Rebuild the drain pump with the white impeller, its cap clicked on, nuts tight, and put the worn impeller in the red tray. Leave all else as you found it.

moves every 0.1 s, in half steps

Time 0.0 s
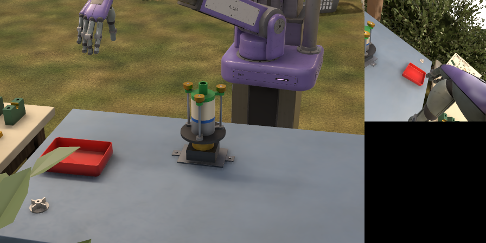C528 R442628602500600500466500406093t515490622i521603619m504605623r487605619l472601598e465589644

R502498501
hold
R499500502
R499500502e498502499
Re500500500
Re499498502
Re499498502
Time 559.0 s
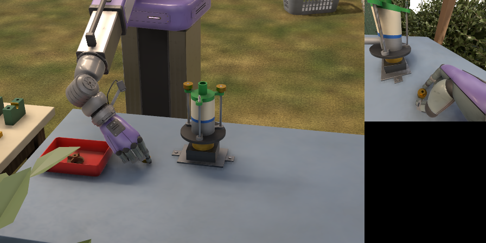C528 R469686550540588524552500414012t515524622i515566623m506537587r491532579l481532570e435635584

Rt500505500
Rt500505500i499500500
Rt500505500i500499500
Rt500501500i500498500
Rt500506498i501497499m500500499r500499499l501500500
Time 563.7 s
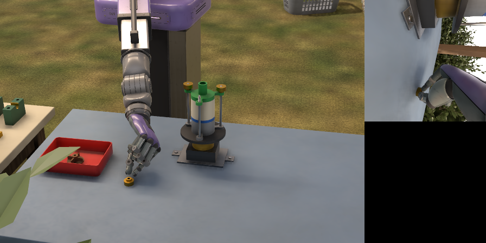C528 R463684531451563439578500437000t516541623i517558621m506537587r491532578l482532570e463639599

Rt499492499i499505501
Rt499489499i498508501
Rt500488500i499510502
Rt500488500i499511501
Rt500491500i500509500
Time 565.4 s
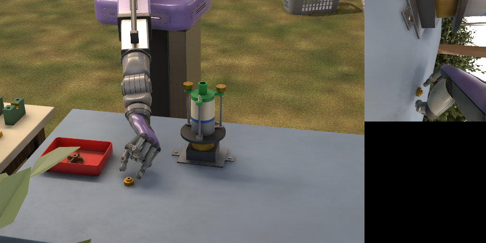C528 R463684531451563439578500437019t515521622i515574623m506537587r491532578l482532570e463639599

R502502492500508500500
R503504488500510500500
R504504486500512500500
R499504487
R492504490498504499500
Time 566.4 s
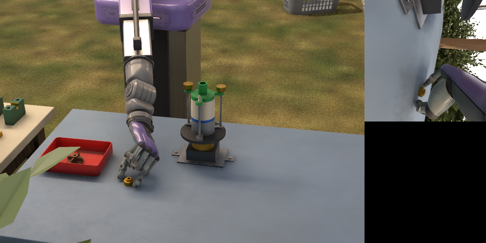C528 R462687526446563443572500431019t515521622i515574623m506537587r491532578l482532570e465642594

hold
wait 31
R501500502503500503500
R504502501507500506500
hold
hold
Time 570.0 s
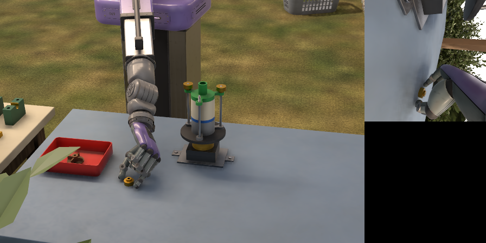C528 R462687526445563445572504431019t515521622i515574623m506537587r491532578l482532570e466641593

hold
Rt500504500i500491499
Rt500506500i500489499
Ri500491499
Rt500505500
Rt500504500i500497499
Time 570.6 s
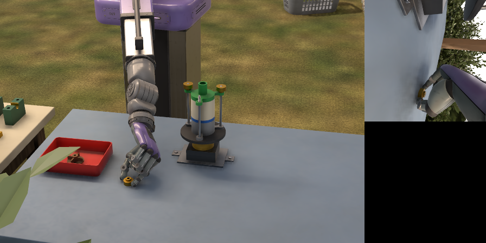C528 R462687526445563445572504431009t515527622i515564623m506536587r491532578l482532570e466641593

Rt500504500i501495499
Rt500502500i500498500
Rt501506498i501494499m500499498r500499498l501500499
Rt501511496i501490498m500498496r500499496l501499496
Rt502512496i502488497m500498496l502499496
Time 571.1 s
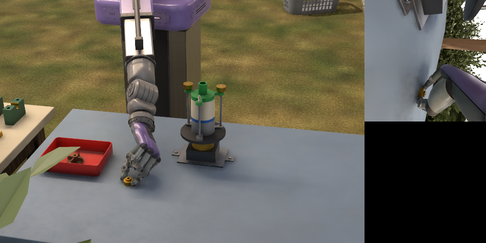C528 R462687526445563445572504431006t515529622i516563622m506536585r491531577l482532569e466641593

Rt501507498i501492499m500498496r500499496l502499496
Rt501503499i501496499m501498496r500499496l501499496
Rt500504499m501498496r500499496
Rm500499496r500499496l500500498
Rm500500497r500499496l500501499
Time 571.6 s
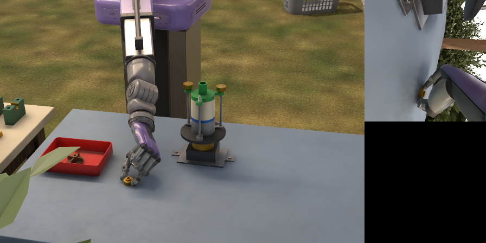C528 R462687526445563445572504431005t515528622i516562622m507533579r492530572l483530563e466641593

R499496502502500501500
R498488501
R498478501503500497500
R494478500511502489500
R494484498522502479500
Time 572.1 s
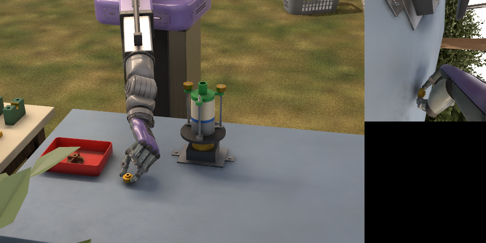C528 R462684526446567448572504431005t515528622i516562622m507533577r492529570l483531562e465637592

R495490495531502471500
R495490495537502464500
R495490495540502461500t501507498i500495499m500500499r500500498l501500500
R493490494540502459500t501508498i500494499m500500497r500500497l501500499
R493492494540502459500t502509497i501493498m500500496r500500496l501500498
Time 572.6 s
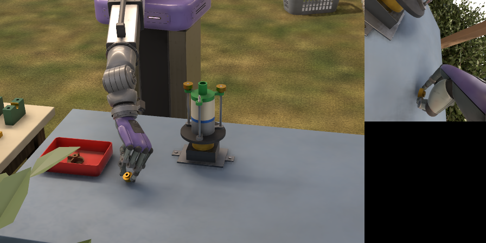C528 R462683525470592475572505431005t515528622i516562622m507533576r492529569l483531561e454627579

R493494494540502461500t502510497i501492498m500499496r500499496l501500497
R491496494541504461500t502511497i502490498m500500496r500500496
R491498495542504460500t501511497r500500496
R489500495542504460500i501489498m500500498l500500499
R489500495541502461500t501512497i501489497
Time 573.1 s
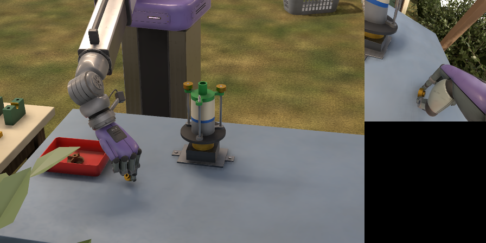C528 R462683525500600506572504431004t516529622i516562622m507533571r492529565l483531558e439626561

R491502494541502461500
R491504494539504463500
R493508496531504471500
R494510500520502480500
R498506501511500489500t501509498i501493499m500500499
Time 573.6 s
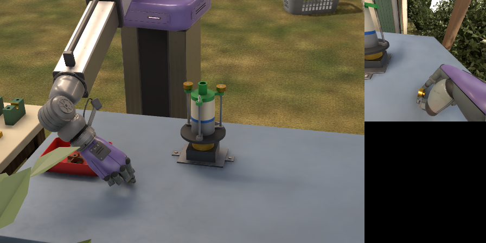C528 R461685524530588537572504431004t515529622i516562622m507533571r492529564l483531557e427634546

Rt501505498i501496499m500500501l501500502
R498498501m500500503r499501501l501500503
Rt501505499m500500505r499501502l501500504
Ri500495499r499500502l501500504
hold
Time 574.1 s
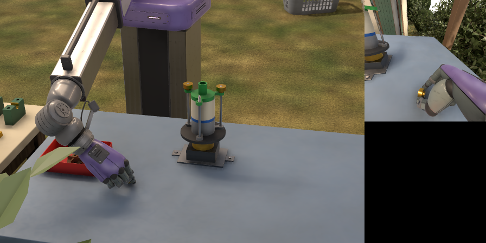C528 R461685524532586539572505431005t515528622i516562622m507533575r492529567l483531560e426636545

hold
R499498502
hold
Rt501506498m500501501r500501500l501500502
R499498504t500505499i500497500m500500501
Rt500502500i500499500r500500499l500500501
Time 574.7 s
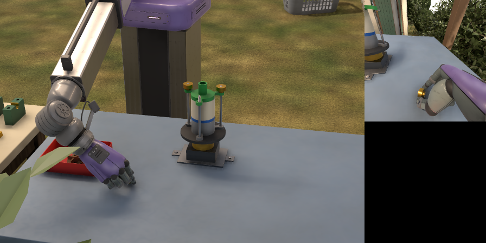C528 R461685524532586539572505431005t515528622i516562622m507533576r492530569l483531561e426636545

Rt500499500i500501500m500500499r500499499l500500499
Rm500500499
Rt500499500i500501500
Ri500501500
Rt500497500i499503501
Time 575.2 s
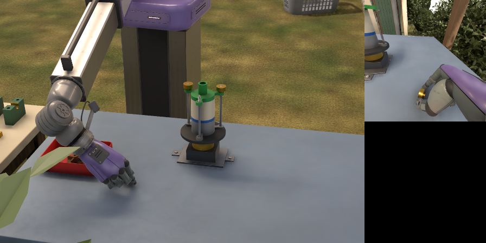C528 R461685524532586539572505431008t515526623i516564622m507533575r492529568l482531560e426636546

Rt500494500i499508501m500500504r500501503l500500502
Rt500495499m500501503l500500505
Rt500498499m500501503l500500506
Rt500501500i500502500m500501503r499501503l501500505
Rt500502500m500501503r499501503l500500504
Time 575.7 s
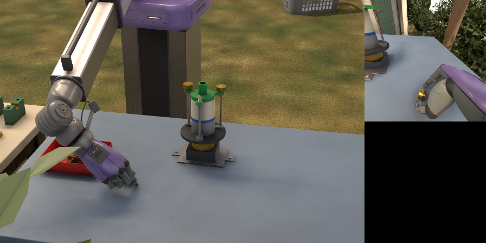C528 R461685524532586539572505431016t515522622i515571623m507534580r492530573l482530566e426636546

Rm499501503r500501503l500501502
Rm499501503r500501503l500501502
Rm500501503r500501503l501501502
Rm500501503l501501502
Rm500501503l500501502
Rl500501502
R499496502495500505500m500501502
R501496504487500511500
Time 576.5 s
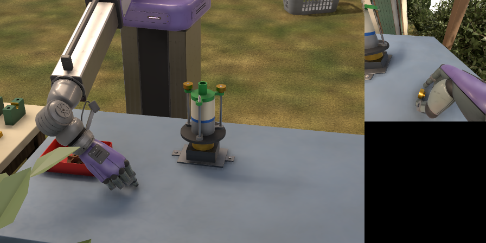C528 R461685524531587538572505431016t515523622i515572623m506536586r491532578l482532570e427635546

R502494507476500520500m500500501
R504494509467498530500
R508494510461498537500
R508496510457498538500
R507496512456498540500
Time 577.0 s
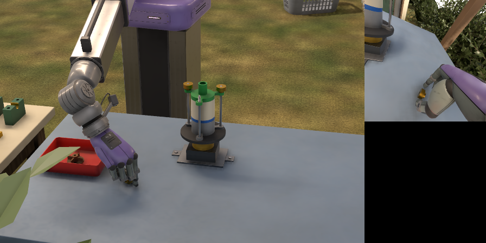C528 R461685525506599511572503431016t515523622i515572623m506536587r491532578l482532570e438629560

R505498512456498540500
R507498512454498539500
R505500512454498539500
R508502510456500540500
R506504510456500540500
